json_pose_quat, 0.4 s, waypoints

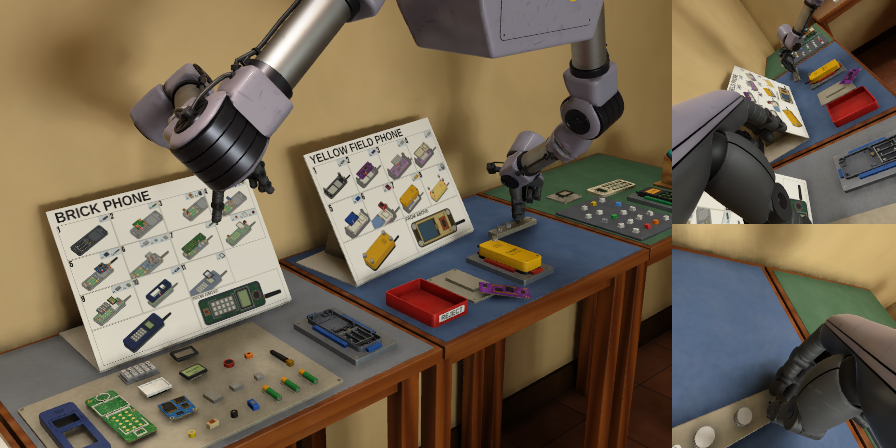R 384 -546 35, 0 0 -100, 63 -78 0, 5, tips 14 35 124, 21 55 125, 5 57 125, -12 43 56, -28 40 51. L 320 281 293, 0 -17 -99, -18 97 -17, 96, tips 15 12 123, 26 -105 124, 5 -106 125, -16 -106 122, -40 -102 103. Base. Camera -834 987 767, 73 -58 -36, -63 -78 -3
{"right": {"position": [0.384, -0.546, 0.035], "rotation": [0.001, -0.943, -0.332, 0.001], "gripper": 0.005, "thumb": [0.014, 0.035, 0.124], "index": [0.021, 0.055, 0.125], "middle": [0.005, 0.057, 0.125], "ring": [-0.012, 0.043, 0.056], "little": [-0.028, 0.040, 0.051]}, "left": {"position": [0.320, 0.281, 0.293], "rotation": [0.009, 0.088, -0.992, 0.086], "gripper": 0.096, "thumb": [0.015, 0.012, 0.123], "index": [0.026, -0.105, 0.124], "middle": [0.005, -0.106, 0.125], "ring": [-0.016, -0.106, 0.122], "little": [-0.040, -0.102, 0.103]}, "base": [0.000, 0.000, 0.000]}

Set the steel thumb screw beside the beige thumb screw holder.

{"right": {"position": [0.384, -0.547, 0.032], "gripper": 0.000, "thumb": [0.015, 0.048, 0.120], "index": [0.020, 0.047, 0.122], "middle": [0.005, 0.051, 0.122], "little": [-0.027, 0.039, 0.051]}}
